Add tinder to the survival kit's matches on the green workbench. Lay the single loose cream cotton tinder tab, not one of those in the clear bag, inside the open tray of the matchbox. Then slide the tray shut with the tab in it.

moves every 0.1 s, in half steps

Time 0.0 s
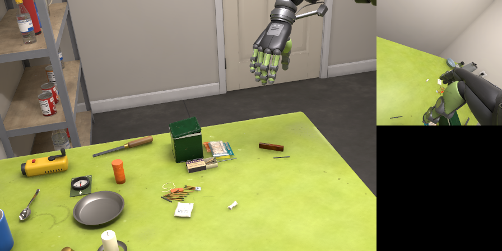C530 R546621517500600500443500418084t516498613i525600610m507602614r489602610l471598591e622574500

R502498498
Ri499500500m500499500
Ri497500500m499483499r499492502l500498501
Ri495500500m499459487r498467499l501481506
Ri494500499m500452466r499447480l502457498
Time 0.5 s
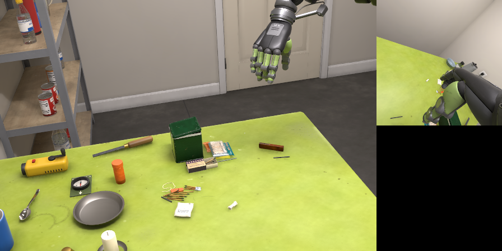C530 R546621517500600500442500418072t516498613i521600610m506573609r487580612l471586595e622574500

Ri495500499m500468462r500455457l503450477
Rm501487470r501478456l503467463
Rl501488469
Rm500499494
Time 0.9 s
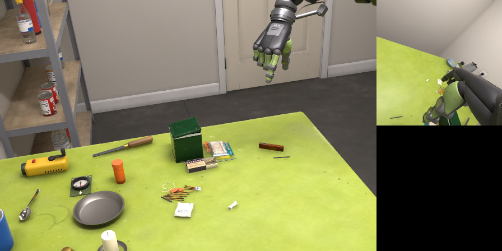C530 R546621517500600500443500418061t516498613i517600609m506550572r488546566l474544561e622574500

Rr500500497l500500495
R502500500m500500499
R502508500e498508502
R502520500e498520500
R502528498e500530500
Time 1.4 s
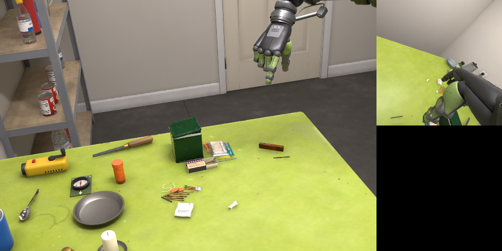C530 R546623517500600500443500418061t516498613i517600609m506550571r488546564l474544558e622575500

R502524498e500528500
hold
hold
hold
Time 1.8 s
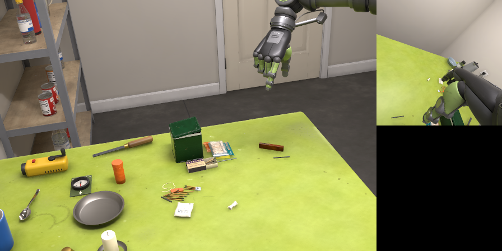C530 R546626517500600500443500418061t516498613i517600609m506550571r488546564l474544558e622579500

hold
hold
hold
R490514486501486506500t500503500i499494501
R481530470502472511500t500508499i500487494
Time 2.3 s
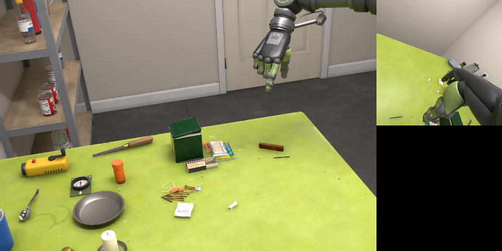C530 R545628516498600500447499415058t516500613i517597609m506550571r488546564l474544558e622579500

R468548455501462514500t500511495i502483488
R459558446501462514500t501512491i502487489
R456562441501462514500t502513485i502490493e457520502
R456562441501462514500t502511488i501490498e453524499
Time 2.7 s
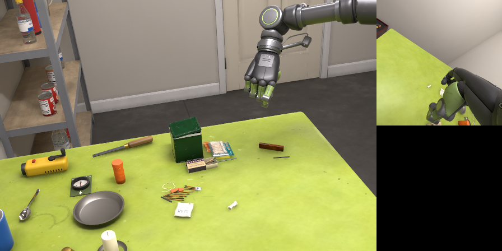C530 R537639506489599500471497404032t518516602i519578598m506550571r488546564l474544558e616581501

R458564441501462514500t501510492i501495499e449528501
R458562443499462514500t500510497i500495500e449528503
R458562441499462516500t500509499i500498500e449534503
R456562443499462516500t501503499i501495499m500500499r500500499l500500499
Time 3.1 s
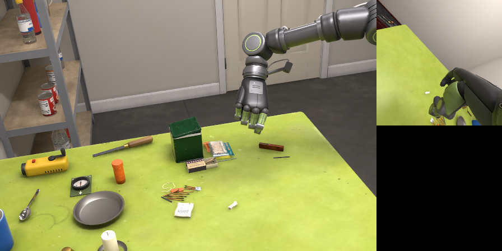C530 R527652494480598496497495400018t518527597i520572597m506550571r488546564l474544558e605587502

R456562443501464514500t500498500i500498500m500500499l500501500
R456562443501464514500t500501500m501500500
R456564441501462516500t500503500m500500501l500500501
R458564443501462516500t500504500
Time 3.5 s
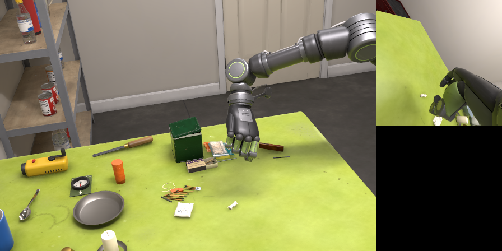C530 R518664483472596491523497403016t519528597i520571597m507550571r488546563l474544558e595597503

R459566446501462516500t501505498i501495498m500500499l500500499e447580502
R462566452499464514500t501510495i502489496m500499497r500500498l501500498e450590505
R471562462500476510500t500501500i500498500m500500499r500500501l501500500
R479554472t499498502i499504502m500500501r500500501l500500501
